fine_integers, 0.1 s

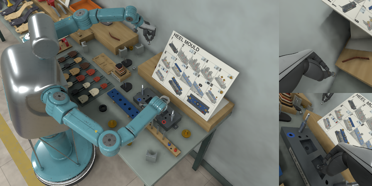R 605 -358 49, 4 4 -100, 83 55 5, 5, tips 15 33 125, 16 61 126, 6 43 73. L 748 58 185, 3 0 -100, -98 17 -3, 0, tips 15 -39 124, 16 -56 125, 6 -44 69. Base. Camera 137 -1010 1176, 28 56 -78, 89 -46 -1
60530,-35793,4896,14754,27539,787,460,1489,3281,12477,1559,6149,12564,638,4334,7310,74828,5775,18520,-20078,23832,-381,0,1523,-3945,12420,1608,-5585,12519,615,-4403,6923,0,0,0

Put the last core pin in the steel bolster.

60559,-35731,6063,14750,27541,791,923,1490,2934,12419,1489,6453,12525,636,4331,7404,74822,5776,18533,-20077,23832,-382,0,1545,-4297,12309,1623,-5282,12423,613,-4393,6898,0,0,0
